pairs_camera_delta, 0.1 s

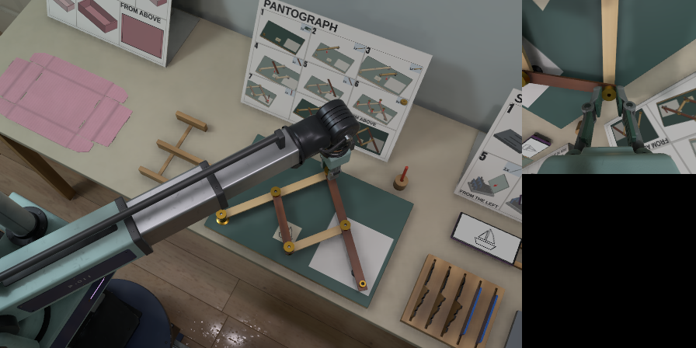R 165 -12 1272, 5 40 91, -41 -82 39, 22. Base. Camera 1239, -5 -40 -92

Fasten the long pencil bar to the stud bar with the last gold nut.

position x=+0 y=+0 z=+1 rotation rx=+2.4 ry=+15.9 rz=+37.4 grip=-22 | base forward=+0 left=+0 turn_left=+0.0
